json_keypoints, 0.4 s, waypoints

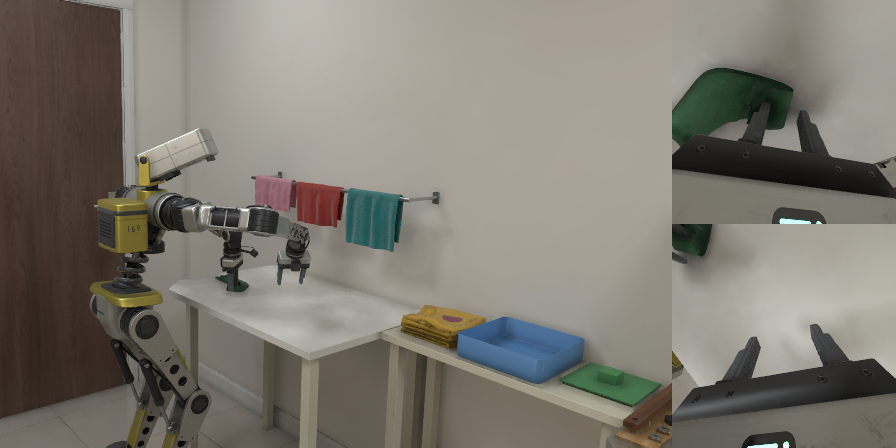R 428 -292 95, 17 39 -91, 91 -42 0, 71. L 364 -21 26, 7 6 -100, -79 -61 -9, 39. Base. Camera -915 -1939 649, 68 72 -16, 73 -68 4
{"right": {"points": [407.4, -338.9, 203.5, 387.1, -273.6, 95.0, 469.5, -311.4, 94.7]}, "left": {"points": [354.8, -27.8, 145.7, 340.2, -39.1, 23.5, 387.0, -3.1, 28.9]}, "base": [0.0, 0.0, 0.000]}

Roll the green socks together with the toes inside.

{"right": {"points": [407.5, -338.7, 203.6, 387.2, -273.4, 95.0, 469.6, -311.2, 94.8]}, "left": {"points": [355.4, -27.1, 142.9, 340.7, -38.4, 20.7, 387.5, -2.4, 26.1]}, "base": [-0.2, 0.0, 0.000]}
